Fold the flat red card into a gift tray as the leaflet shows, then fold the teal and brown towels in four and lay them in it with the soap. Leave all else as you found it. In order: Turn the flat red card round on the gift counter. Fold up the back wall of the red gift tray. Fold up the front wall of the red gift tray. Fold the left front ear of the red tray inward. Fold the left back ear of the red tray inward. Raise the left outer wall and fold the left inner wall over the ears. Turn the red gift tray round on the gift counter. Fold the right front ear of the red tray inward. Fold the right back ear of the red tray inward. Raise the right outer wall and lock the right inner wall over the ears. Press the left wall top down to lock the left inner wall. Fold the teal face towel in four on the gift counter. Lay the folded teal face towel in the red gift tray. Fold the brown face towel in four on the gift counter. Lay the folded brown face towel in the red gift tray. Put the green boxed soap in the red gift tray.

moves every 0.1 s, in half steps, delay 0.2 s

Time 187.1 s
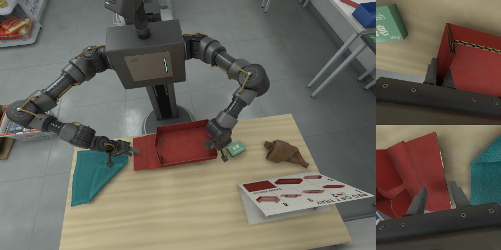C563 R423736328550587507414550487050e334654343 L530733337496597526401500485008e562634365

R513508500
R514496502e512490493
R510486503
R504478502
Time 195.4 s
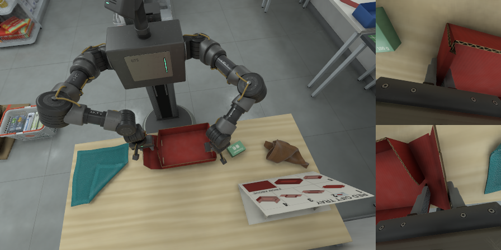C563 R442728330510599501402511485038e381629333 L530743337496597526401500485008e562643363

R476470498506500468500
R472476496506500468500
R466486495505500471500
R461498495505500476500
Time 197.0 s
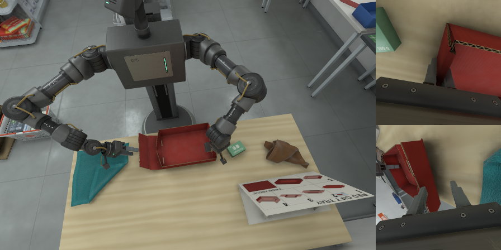C563 R425732328573568511433573490050e325657349 L530743337496597526401500485008e562643363

R502500499
hold
hold
hold
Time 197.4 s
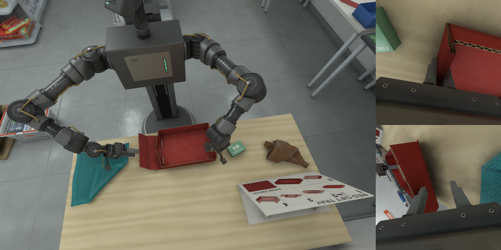C563 R425735328576564511437577491050e324661350 L530743337496597525401500485008e562643363

R502498503500498500500
R506496505
R509494506
R510492503
R514486502
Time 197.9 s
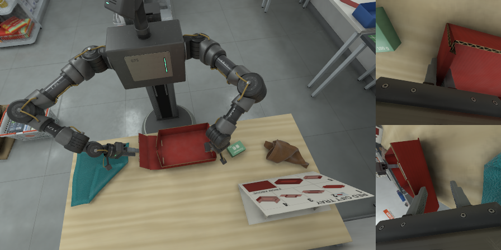C563 R426735328576564512437577490050e324661350 L530743337496597525401500485008e562643363

R521480504
R529474505
R535472506500500500506
R540474507
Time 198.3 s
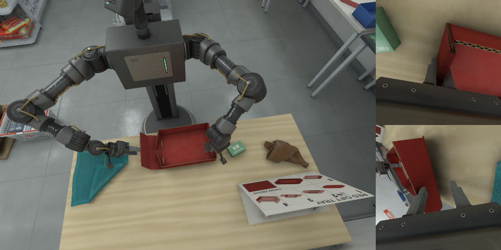C563 R430732329576564512436577491050e326660349 L530743337496597525401500485008e563644363

R540480507500500500512
R543484507
R546490508500500500518e535492476
R546496508
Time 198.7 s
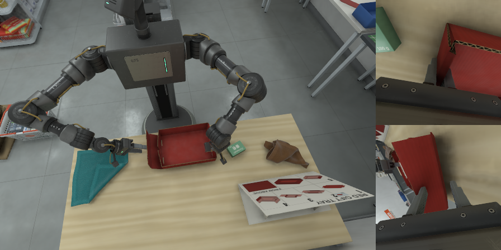C563 R438727330576564512436577491050e330658345 L530743337496597525401500485008e563644363

R543502507
R543504507500500503500
R544506509
R543508507498500504500
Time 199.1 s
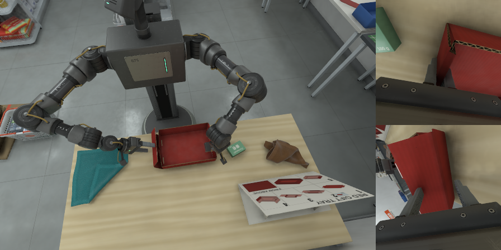C563 R448726332575565512436576491068e337658341 L531743337496597525401500485008e563644363

R535510506499500506500
R521506504
hold
R500502500
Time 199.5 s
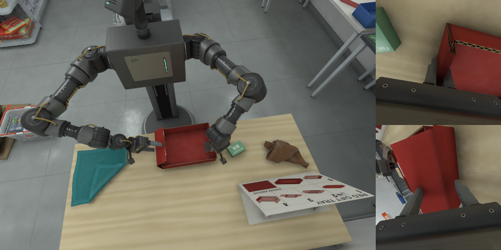C563 R456728333573567511434574490068e347658336 L531743337496597525401500485008e562643363

hold
hold
R504504502
R508506501500500503500
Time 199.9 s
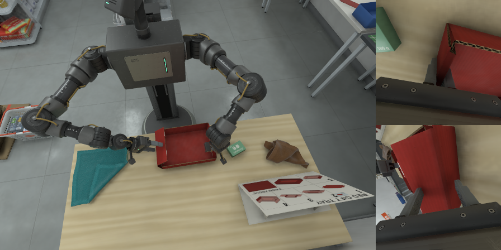C563 R456728333573567511434574490068e347658336 L530743337496597525401500485008e562644363

R511506502
R511506502498500504500
R510508503499500506500
R510508503499500506500
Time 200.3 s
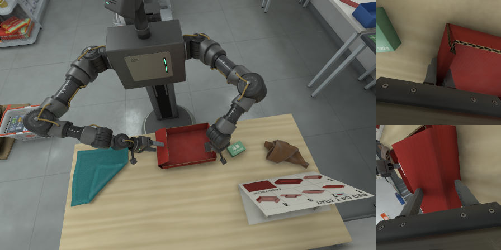C563 R458729333573568511433573490068e349659335 L530743337496597525401500485008e562644363

R510510503499500508500
R508510501499500508500
R508508501499500508500
R506510501498500511500
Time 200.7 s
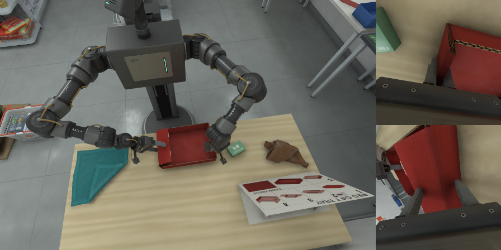C563 R460730334569571511430570489068e353658334 L530743337496597525401500485008e563643363

R506510501497500512500
R506512501498500514500
R506512501498500517500
R504514499496500518500e546472490
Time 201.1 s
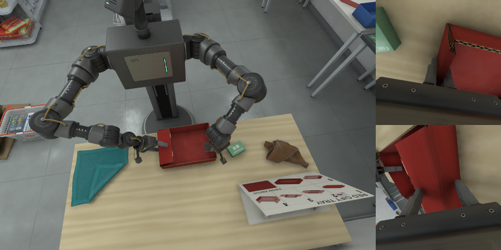C563 R461732334564576509425565489068e358656332 L530743337496597525401500485008e563643363

R503514500496500518500
R500514500497500522494
R500512500497500525500
R501510502496500528487
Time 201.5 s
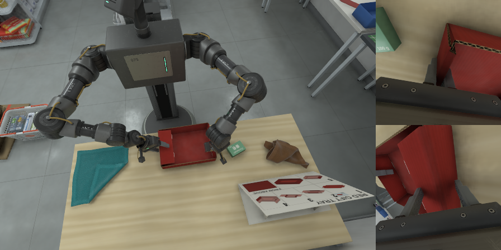C563 R462735334554584508417555488068e366651331 L530743337496597525401500485008e562643363

R500510500495500529500
R498510501495498529492
R498508501495500529500
R500506500497500522500
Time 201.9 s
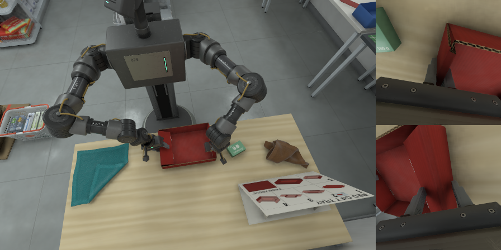C563 R462736334536593505408537486049e379645329 L530743337496597525401500485008e562643363

R500504500
R497504500501500504500
R498502501501500502497
hold
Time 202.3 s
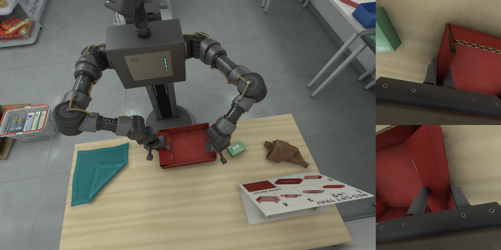C563 R462737334524597504404525486048e390641330 L531743337496597525401500485008e562643363

R500504500498500504490
R500508500497500512500
R501510502496500518494
R500512500497500520500
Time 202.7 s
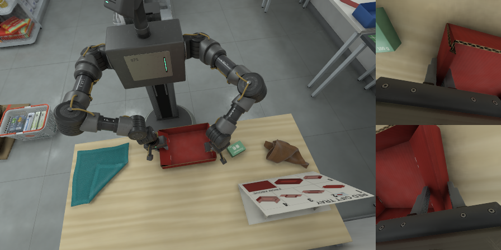C563 R461738334521598503403522486038e391641330 L531743337496597525401500485008e563643363

R500514500498500517490
R497514500497500515494
R497514500497500512490
R494518499498500511500
